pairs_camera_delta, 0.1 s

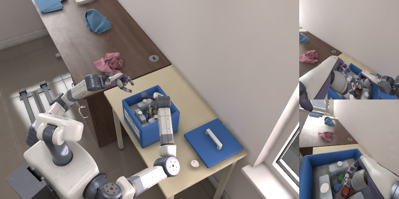R 9 35 1741, -35 53 77, 23 -75 62, 3, tips 16 32 124, 16 56 126, 7 45 63, -10 43 56, -22 41 51. L -101 -67 1609, 76 52 40, -19 76 -62, 20, tips 15 -22 124, 15 -71 125, 6 -43 74, -10 -41 66, -21 -39 59. Base. Camera 1557, -1 -64 -77

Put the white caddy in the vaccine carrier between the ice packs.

R: position x=+0 y=+17 z=+20 rotation rx=+0.1 ry=-0.1 rz=-0.1 grip=-3 thumb thumb_x=+2 thumb_y=+11 thumb_z=-3 index index_x=+2 index_y=-12 index_z=-4 middle middle_x=+0 middle_y=+0 middle_z=+1 ring ring_x=+0 ring_y=+0 ring_z=+0 little little_x=+0 little_y=+0 little_z=+0 | L: position x=+0 y=+0 z=+0 grip=-1 thumb thumb_x=+1 thumb_y=+0 thumb_z=+0 index index_x=+0 index_y=+0 index_z=+0 middle middle_x=+0 middle_y=+0 middle_z=+0 ring ring_x=+0 ring_y=+0 ring_z=-1 little little_x=+0 little_y=-1 little_z=-1 | base forward=+0 left=+0 turn_left=+0.0
